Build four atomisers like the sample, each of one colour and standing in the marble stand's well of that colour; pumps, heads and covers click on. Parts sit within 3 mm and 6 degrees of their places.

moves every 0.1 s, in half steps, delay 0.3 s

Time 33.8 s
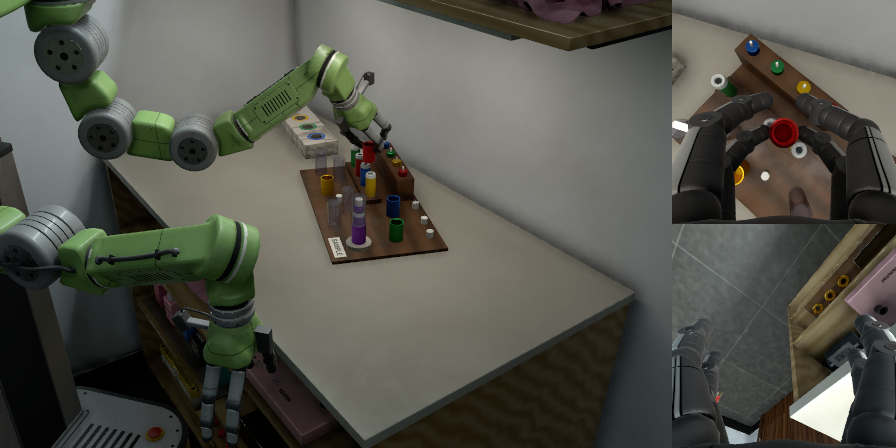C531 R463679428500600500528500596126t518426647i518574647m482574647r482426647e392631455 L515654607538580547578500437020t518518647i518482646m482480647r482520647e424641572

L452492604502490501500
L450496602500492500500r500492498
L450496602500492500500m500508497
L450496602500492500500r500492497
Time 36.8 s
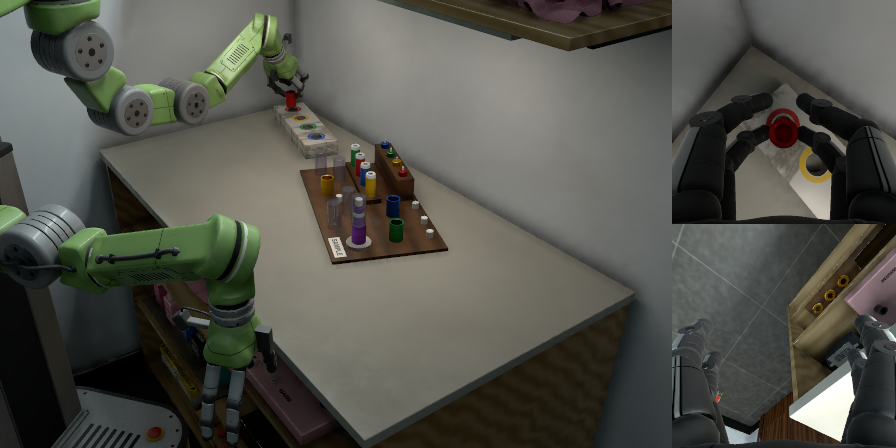C531 R463679429500600500528500596126t518426647i518574647m482574647r482426647e392631455 L466663713523580556593500462020t518518647i518482646m482480647r482520647e409637618

L497496500
L500498507
L501500516r500484494
L502504514
L501510508m500515494
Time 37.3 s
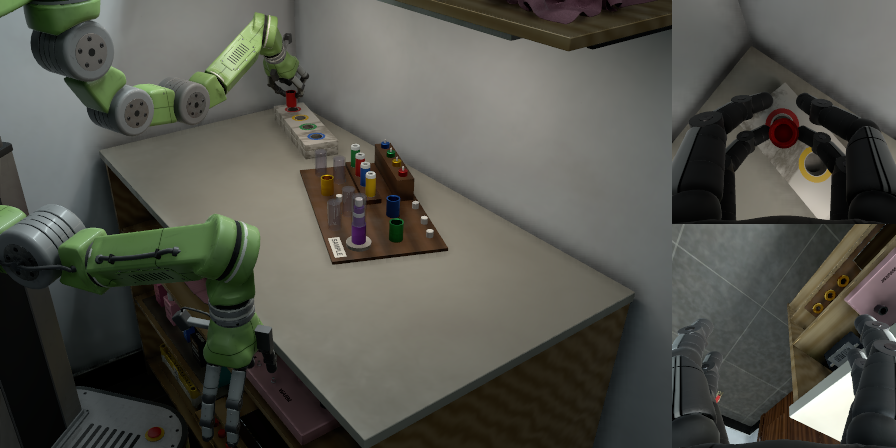C531 R463679429500600500528500596126t518426647i518574647m482574647r482426647e392631455 L466663713523580556593500462020t518518647i518482646m482481647r482520647e409637618

L499516502r500484494
L497522500m500516494
L497524498r500483494
L497520498
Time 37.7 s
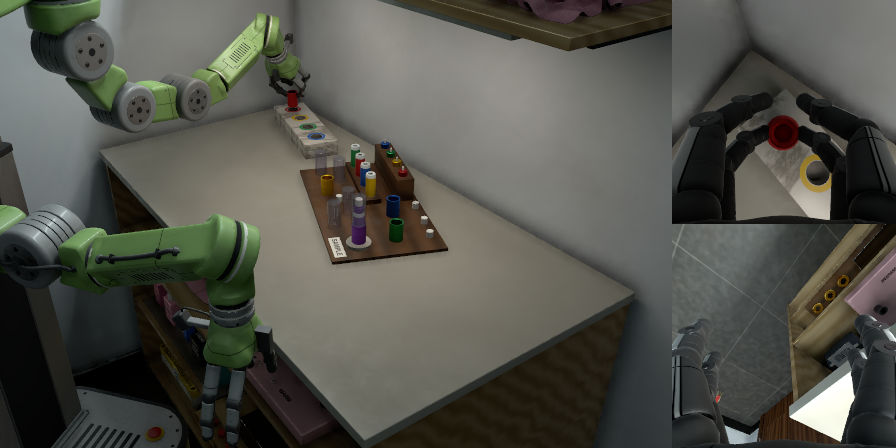C531 R463679429500600500528500596126t518426647i518574647m482574647r482426647e392631455 L467665716523580556593500462020t518518647i518482646m482480647r482520647e410635620

L498516499
L498514499m500517494
L498508499
hold
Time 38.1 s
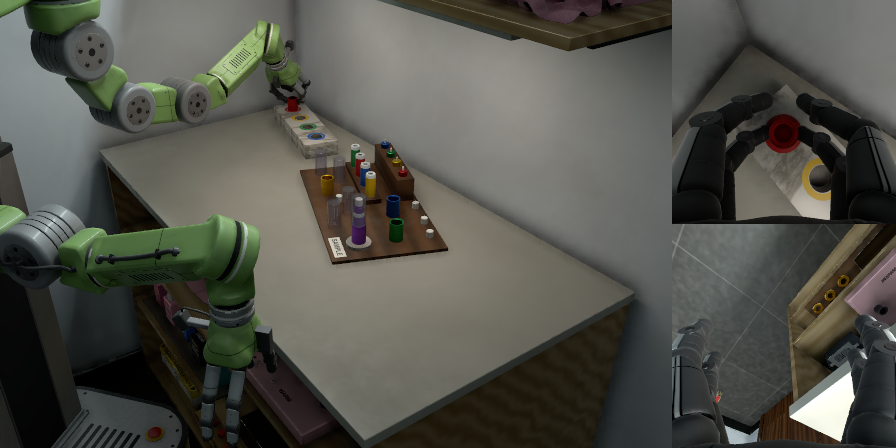C531 R463679429500600500528500596126t518426647i518574647m482574647r482426647e392631455 L467669716523580556593500462020t518518647i518482646m482480647r482520647e410637620

L497498498r500482493
hold
Lm500518494
hold
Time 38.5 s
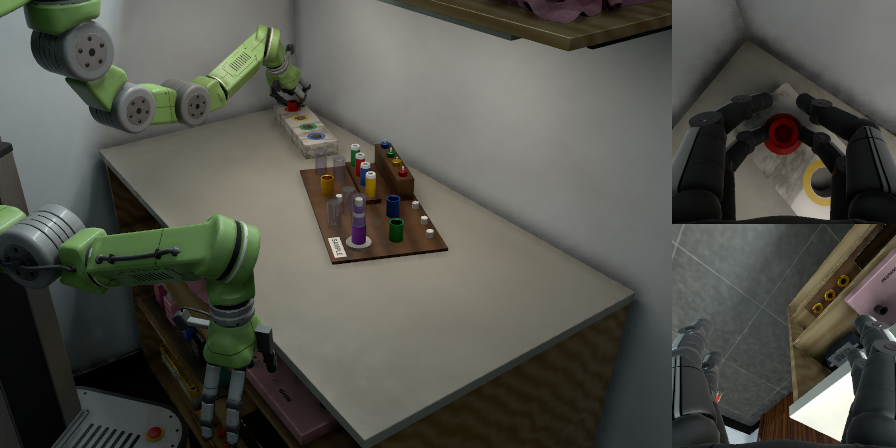C531 R463679429500600500528500596126t518426647i518574647m482574647r482426647e392631455 L467672716523580556593500462020t518518647i518482646m482480647r482520647e409638619

Lt500503500i500496500m500515494r500485494
Lt500509500i500491500m500508495r500492495
Lt500509500i500491500m500506496r500494496
Lm500505496r500495496
Lm500504498r500496498
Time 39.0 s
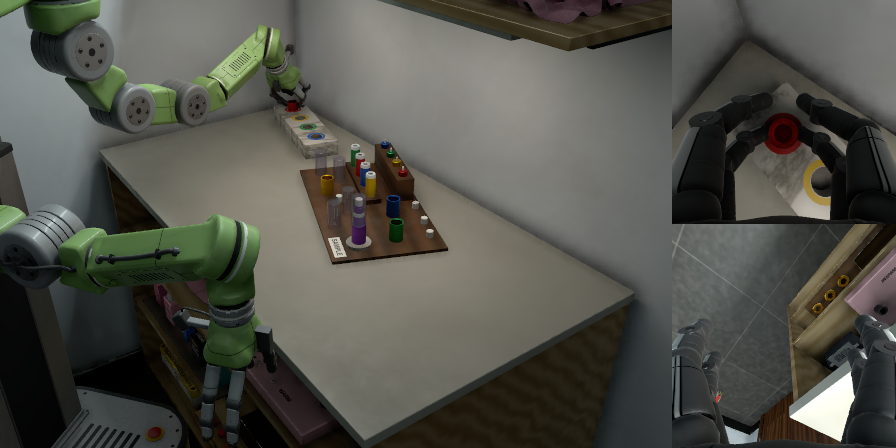C531 R463679429500600500528500596126t518426647i518574647m482574647r482426647e392631455 L467672716523580556593500462024t518520647i518480646m482480647r482520646e409638619

Lm500502498r500498498
Lm500501499r500499499
Lm500501500r500501500
Lm500499501r500502501
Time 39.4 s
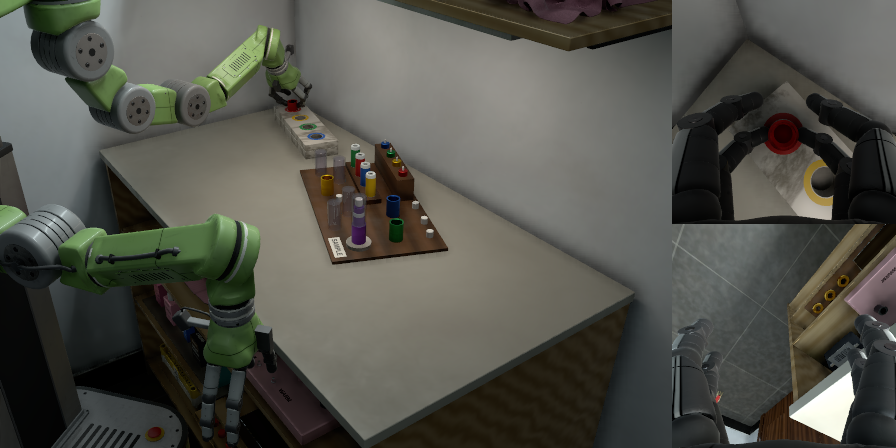C531 R463679429500600500528500596126t518426647i518574647m482574647r482426647e392631455 L467672716523580556593500462039t518528647i518473646m482479644r482520644e409638619

Lm500498501r500503501
Lm500497501r500504501
Lm500495502r500505502
L498494499
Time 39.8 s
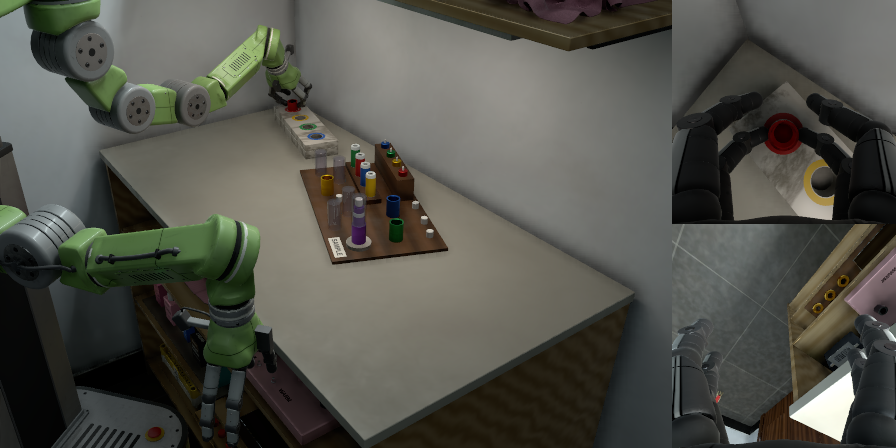C531 R463679429500600500528500596126t518426647i518574647m482574647r482426647e392631455 L467672716523580556593500462040t518528647i518472646m482478645r482522645e409638619

L498476499m500497501r500503501
L499454494m500498500
L506444465
L513448431500502500500
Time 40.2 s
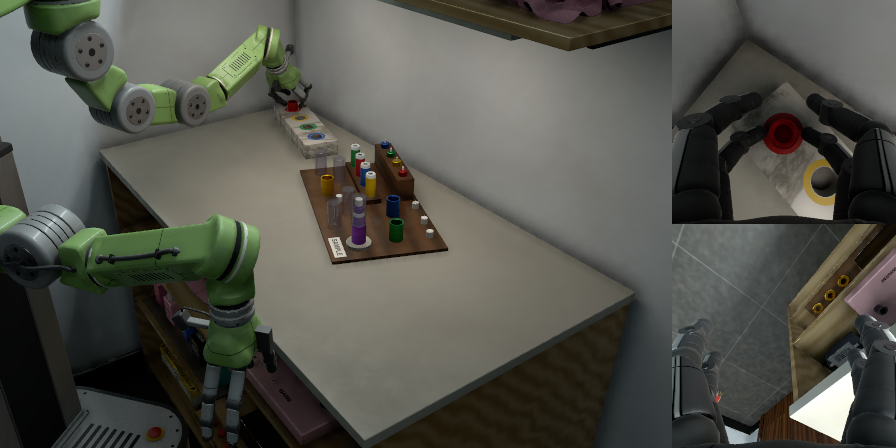C531 R463679429500600500528500596126t518426647i518574647m482574647r482426647e392631455 L467672716523580556593500462040t518528647i518472646m482474646r482527646e409638619

L519462402
L523474393499504502500
L524484389497504500500
L523488390497504500500
